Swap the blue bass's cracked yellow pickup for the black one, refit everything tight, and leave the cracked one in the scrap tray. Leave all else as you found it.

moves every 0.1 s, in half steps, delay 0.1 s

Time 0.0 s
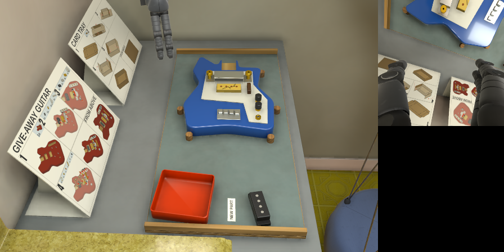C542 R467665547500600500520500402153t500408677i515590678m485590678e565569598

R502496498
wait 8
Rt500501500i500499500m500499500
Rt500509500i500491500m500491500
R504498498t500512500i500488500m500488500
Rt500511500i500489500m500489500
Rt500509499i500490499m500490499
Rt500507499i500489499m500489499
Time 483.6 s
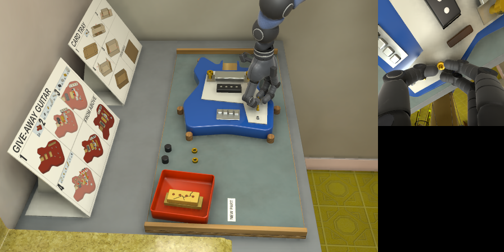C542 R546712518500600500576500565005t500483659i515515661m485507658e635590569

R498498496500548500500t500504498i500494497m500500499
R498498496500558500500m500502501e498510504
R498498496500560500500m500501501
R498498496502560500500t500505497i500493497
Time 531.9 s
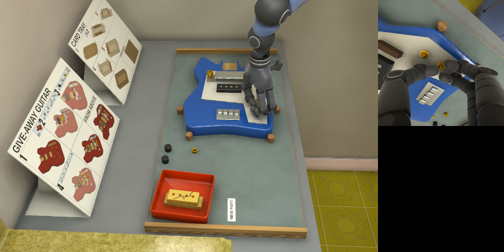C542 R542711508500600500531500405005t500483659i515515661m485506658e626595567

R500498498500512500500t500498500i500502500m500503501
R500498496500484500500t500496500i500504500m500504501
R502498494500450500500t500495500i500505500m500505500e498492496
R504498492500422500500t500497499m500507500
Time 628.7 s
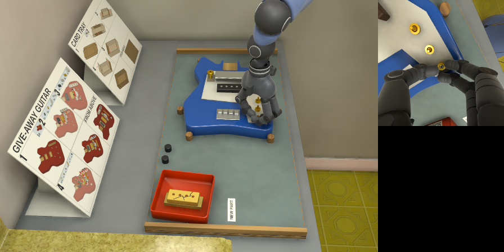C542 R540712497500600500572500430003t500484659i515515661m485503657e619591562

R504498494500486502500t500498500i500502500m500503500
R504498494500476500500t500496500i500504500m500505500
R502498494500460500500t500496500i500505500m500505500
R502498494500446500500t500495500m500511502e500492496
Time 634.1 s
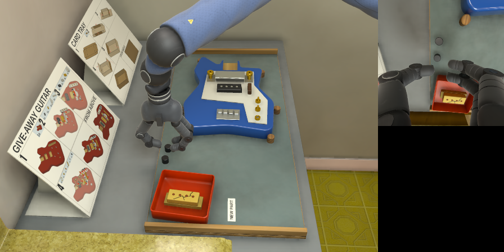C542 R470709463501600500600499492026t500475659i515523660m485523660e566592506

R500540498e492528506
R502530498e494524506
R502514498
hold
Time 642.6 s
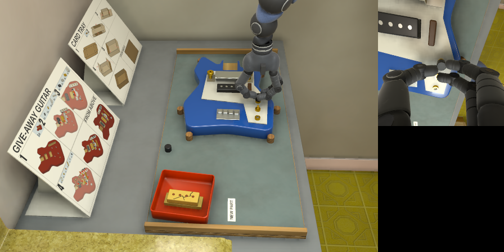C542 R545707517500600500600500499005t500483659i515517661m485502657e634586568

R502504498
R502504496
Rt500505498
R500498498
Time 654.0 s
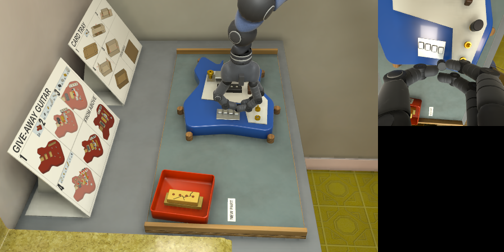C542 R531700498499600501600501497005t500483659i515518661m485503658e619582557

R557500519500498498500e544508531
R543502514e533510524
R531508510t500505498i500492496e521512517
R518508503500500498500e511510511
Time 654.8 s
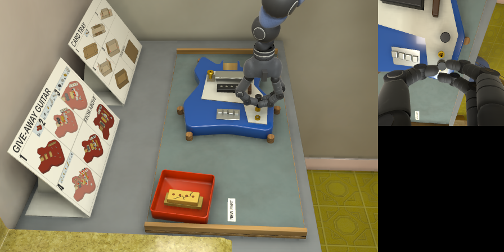C542 R543702503500600500600500499005t500483659i515518661m485503658e628584563

R502502506
R499506514
R499508516
R499504512
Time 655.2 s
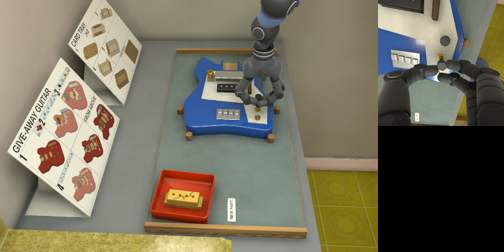C542 R543704506500600500600500499005t500483659i515518661m485503658e628585564

R500500506
hold
hold
hold
R502500498
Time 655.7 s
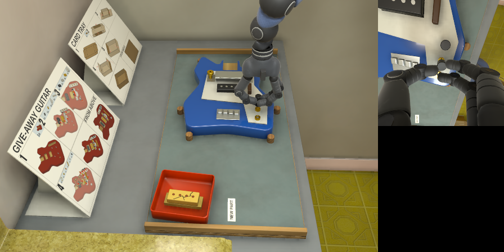C542 R543704507500600500600500499005t500483659i515518661m485503658e629586564

R502504498
R502506498
R500506496
R500506496
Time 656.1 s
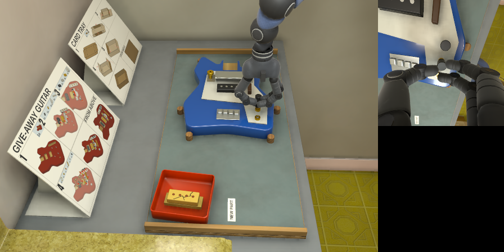C542 R543706506500600501600500499005t500483659i515518661m485503658e628587564

R502504498
R502504498
R502506498
R502506496
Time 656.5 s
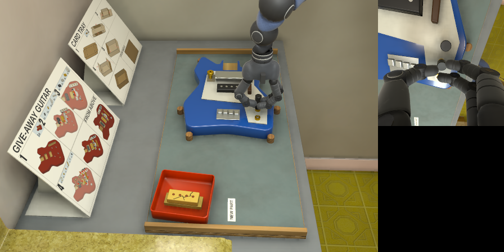C542 R543707507500600501600500499005t500483659i515518661m485503658e628588565

R502506496
hold
R502496498
hold
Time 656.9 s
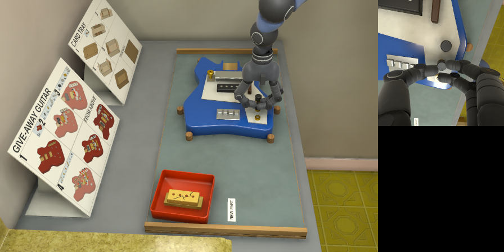C542 R543707507500600501600500499005t500483659i515518660m485503658e628588565

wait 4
Rt500507497i500491496m500498500
R500494496t500509495i500489495m500497499
R500492496
Rt500510495i500488494m500497499
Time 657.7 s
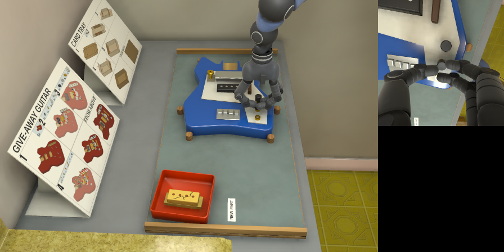C542 R543707507500600500600500499003t500484660i515518661m485500657e628588565

R502492496
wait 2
R502494498t500507496i500490495
Rt500502498i500497498
R502494496500500500500t500499500i500501500m500501500
R502490496t500498500i500503500m500503500
R502476498t500496500i500504500m500504500
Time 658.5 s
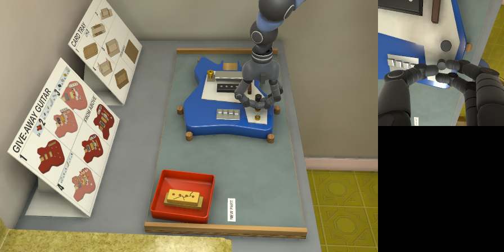C542 R543706506500600500600500499004t500483661i515518662m485500656e628588565

R502460498t500495500i500505500m500505501
R506446496t500492499i500508499m500519502
R512434497t500500499i500500499m500514503
R524426495t500494499i500506499m500519502e534466498
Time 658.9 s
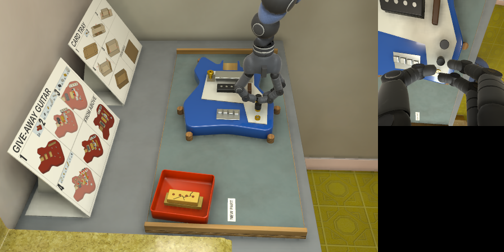C542 R544698506500600500600500499019t500476660i515524661m485511658e632583564

R534426494t500488500i500513503m500520501e545448491
R540434494t500483506i500516510m500522509e549442485
R538446494t500486508i500512508e544460493
R534454494i500506504m500510508
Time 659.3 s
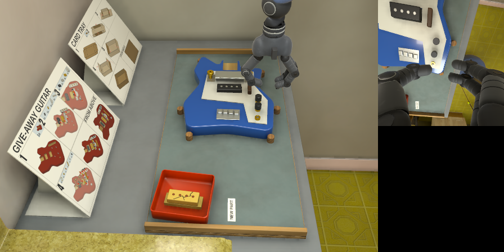C542 R552682506499600500600501499054t500462664i515539669m485537666e643572562

R530464496
R522470497t500499501i500501500
R518476497t500498500
R510486495t500500499
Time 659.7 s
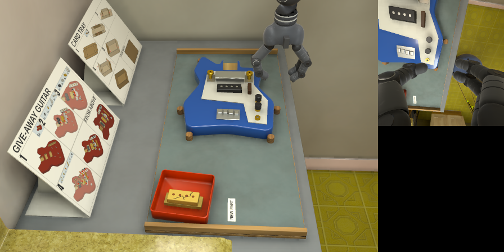C542 R557676505500600500600500499060t500459668i515540669m485541669e648570563

Rt500500499
hold
R500498498
hold
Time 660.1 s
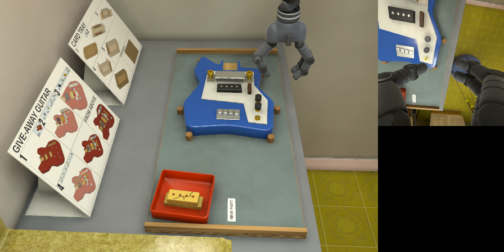C542 R558675505500600500600500499060t500458667i515541669m485541669e648570563

Rt500500501
hold
hold
hold
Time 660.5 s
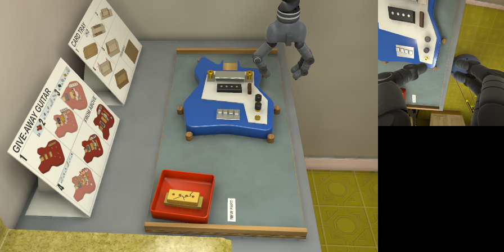C542 R558675505500600500600500499060t500458668i515541669m485541669e648570563

hold
hold
hold
hold
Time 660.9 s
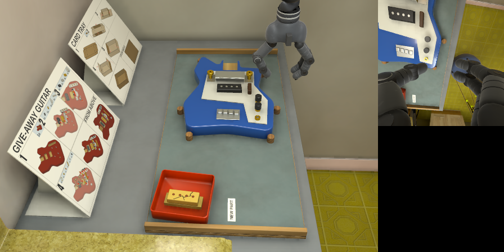C542 R558675505500600500600500499060t500458668i515541669m485541669e648570562

done
